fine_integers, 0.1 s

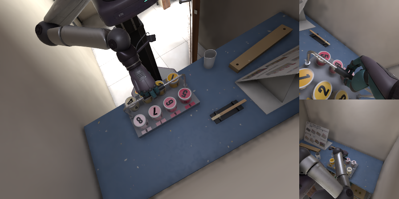R 422 -69 163, 2 1 -100, 100 2 2, 16, tips 15 31 124, 24 62 125, 6 62 125, -10 40 60, -20 39 54. Base. Camera 733 -88 697, -47 -2 -88, 43 87 -25
42221,-6940,16327,21918,22435,356,1592,1515,3082,12378,2364,6176,12537,589,6174,12509,-956,3966,6043,-2032,3853,5443,0,0,0

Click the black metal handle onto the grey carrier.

42228,-6971,15694,21928,22428,353,130,1807,5568,11425,2174,4907,12101,540,5014,12001,-979,3995,6069,-1995,3924,5465,-22,-4,-2
